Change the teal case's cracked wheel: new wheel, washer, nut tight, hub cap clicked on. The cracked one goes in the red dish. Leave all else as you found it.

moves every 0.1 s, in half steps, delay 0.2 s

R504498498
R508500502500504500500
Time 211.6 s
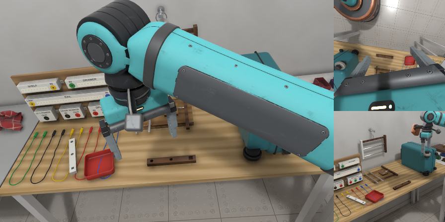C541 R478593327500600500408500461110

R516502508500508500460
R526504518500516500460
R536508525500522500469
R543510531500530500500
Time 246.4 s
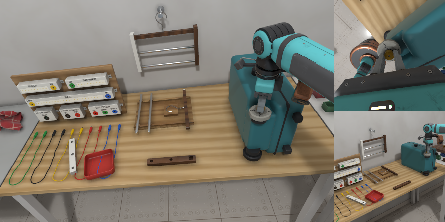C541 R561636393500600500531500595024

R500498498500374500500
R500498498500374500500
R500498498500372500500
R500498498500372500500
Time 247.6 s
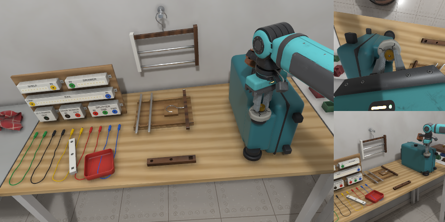C541 R561635393500600500410500456024

R500498498500374500500
R500498498500372500500
R500498498500372500500
R500498498500372500500
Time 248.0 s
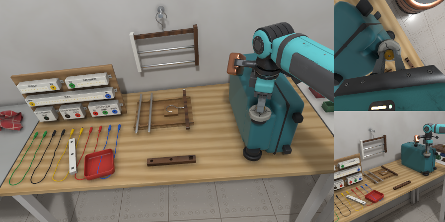C541 R561635393500600500468500405024

R500498498500374500500
R500498498500374500500
R500498498500374500500
R500498498500372500500
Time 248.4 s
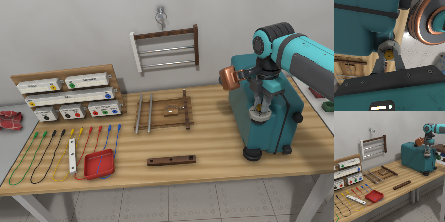C541 R561635393500600500544500410024

R500498498500372500500
R500498498500372500500
R500498498500396500500
R500498498500438500500
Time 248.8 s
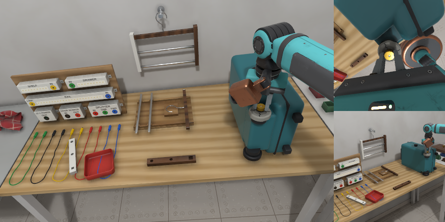C541 R561635393500600500595500468024

hold
hold
hold
R500498498500500500510
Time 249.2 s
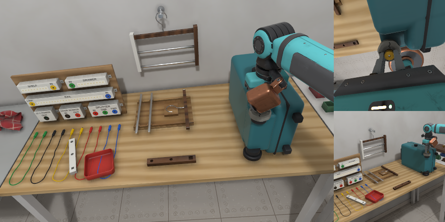C541 R561635393500600500600500505024

R500498498500500500509
hold
hold
R500498498500508500500
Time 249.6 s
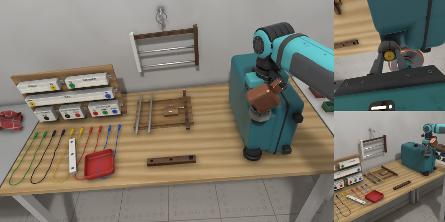C541 R561635393500600500600500505033

R500498498500544500500
R500498498500586500500
R502496498500614500500
R502496498500624500500
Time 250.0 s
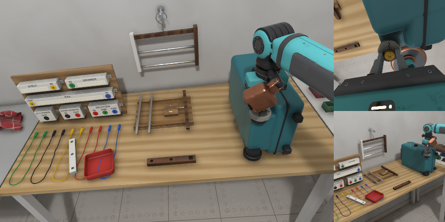C541 R561635393500600500600500490033

R502498498500626500500
R500498498500628500500
R500498498500628500500
R500498498502628500500
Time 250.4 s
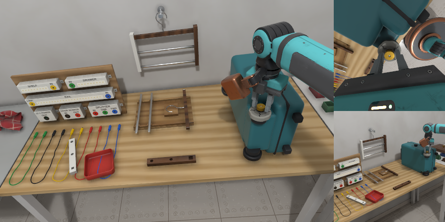C541 R561635393500600500566500425033

R500498496502626500500
R500498496502626500500
R500498498500626500500
R500498498500628500500
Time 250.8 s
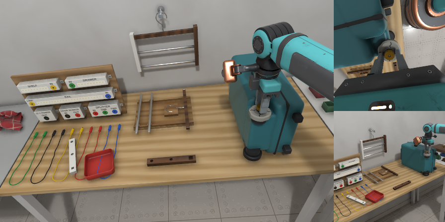C541 R561635393500600500493500400033

R500498498500628500500
R500498498502628500500
R502498498502626500500
R502498498500626500500
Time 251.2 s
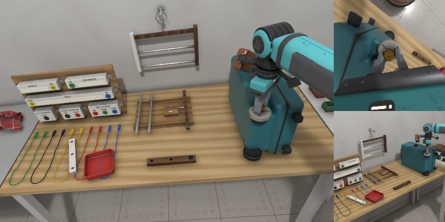C541 R561635393500600499424499435033

R500496498500626500500
R500496498500628498500
R500498498500628498500
R500498498500620498500
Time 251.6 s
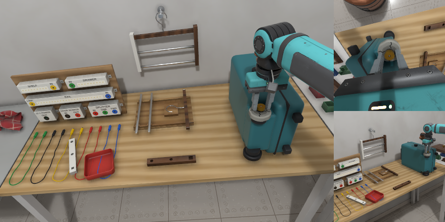C541 R561635393499600500400499507033

R500498498500584500500
hold
hold
R500498498500500500467
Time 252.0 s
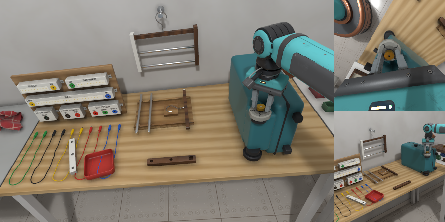C541 R561635393500600500425500566033

hold
hold
hold
R500498498500494500500
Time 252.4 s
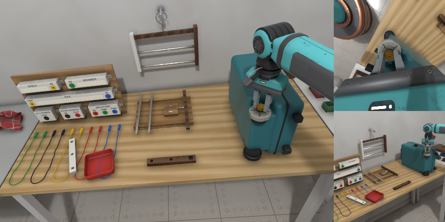C541 R561635393500600500426500567024

R500498498500456500500
R500498498500414500500
R500498498500384500500
R500498498500376500500
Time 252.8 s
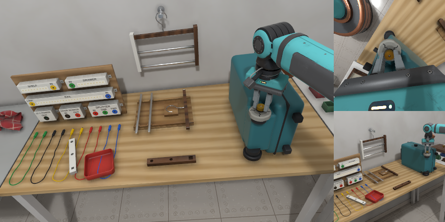C541 R561635393500600500417500556024

R500498498500374500500
R500498498500374500500
R500498498500372500500
R500498498500372500500
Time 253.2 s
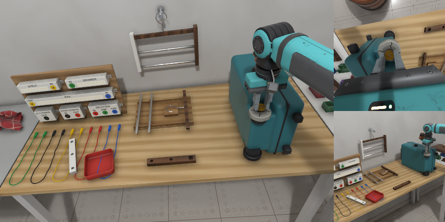C541 R561635393500600500401500483024

R500498498500372500500
R500498498500374500500
R500498498500374500500
R500498498500374502500
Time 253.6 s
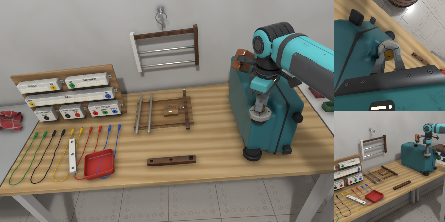C541 R561635393500600500442500418024

R500498498500372502500
R500498498500372500500
R500498498500372500500
R500498498500374500500
